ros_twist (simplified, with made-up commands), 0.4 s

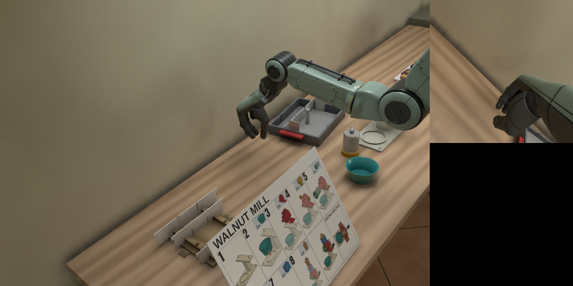R 685 -14 953, -13 -9 -99, 99 3 -13, 15, tips 18 37 148, 27 71 150, 6 72 150, -13 49 80. Base. Camera -20 924 1692, 58 -61 -54, -76 -64 -9

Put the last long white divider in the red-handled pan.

twist: {linear: {x: -0.008, y: 0.287, z: -0.010}, angular: {x: -0.09, y: -0.05, z: -0.09}}
gripper: {position: 0.015}
thumb: {thumb_x: 0.000, thumb_y: 0.000, thumb_z: 0.000}
index: {index_x: 0.000, index_y: 0.000, index_z: 0.000}
middle: {middle_x: 0.000, middle_y: 0.000, middle_z: 0.000}
ring: {ring_x: 0.000, ring_y: 0.000, ring_z: 0.000}
cmd_vel: {linear: {x: 0.000, y: 0.000}, angular: {z: 0.000}}
